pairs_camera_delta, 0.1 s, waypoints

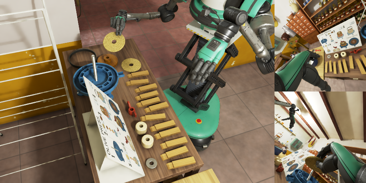R -99 -308 1363, -11 93 -34, -2 -35 -94, 5, tips 15 36 123, 23 57 126, 7 56 125, -10 43 56, -22 42 50. L 238 -78 948, -3 67 74, 71 -51 48, 96, tips 15 12 123, 21 -106 124, 4 -106 125, -13 -107 122, -28 -104 102. Base. Camera 1018, 2 -67 -74

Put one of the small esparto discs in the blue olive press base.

R: position x=-39 y=+18 z=-99 rotation rx=+0.1 ry=+1.2 rz=+1.5 grip=-5 thumb thumb_x=+1 thumb_y=+11 thumb_z=-4 index index_x=-1 index_y=-7 index_z=-3 middle middle_x=-1 middle_y=-6 middle_z=-3 ring ring_x=+0 ring_y=-1 ring_z=+0 little little_x=+1 little_y=+0 little_z=+0 | L: position x=+0 y=+0 z=+0 rotation rx=+0.0 ry=+0.1 rz=-0.1
